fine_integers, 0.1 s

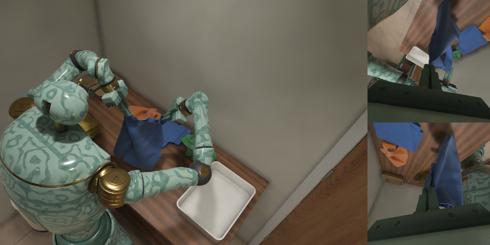R 481 -112 325, -26 62 -74, -78 -59 -21, 4. L 321 -46 438, 15 -47 -87, 90 42 -8, 3. Base. Camera -179 -615 1249, 57 34 -75, 61 -78 10
48099,-11157,32494,-23232,10467,7228,383,32060,-4585,43753,14349,23000,-4727,284,0,0,0

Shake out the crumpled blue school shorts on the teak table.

48074,-11218,32539,-23208,10479,7250,618,32099,-4625,43809,14357,22999,-4724,0,-5,3,-3
